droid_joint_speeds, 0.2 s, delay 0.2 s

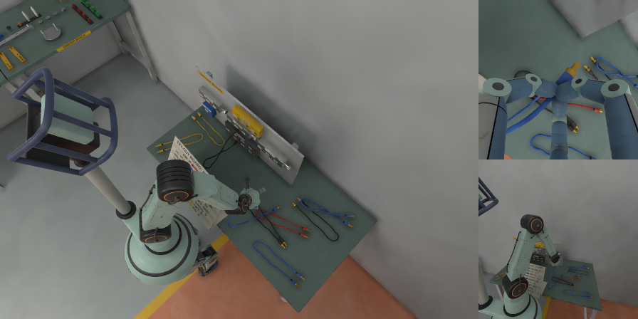R joints 33 14 139 -74 -25 121, 403 -158 986, 58 6 -81, 24 -97 10, 1, tips 0 -10 134, 4 3 130, -8 7 134. Torso joints 304. Base. Camera 63 -427 2278, 28 32 -90, 72 -69 -2

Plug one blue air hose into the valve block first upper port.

[0.00, 0.00, 0.00, 0.00, 0.00, 0.00, 1.00, 0.000, 0.000, 0.000, 0.000, 0.000, 0.000, 0.000, 0.000, 0.000, 0.000, 0.000, 0.000, 0.00]
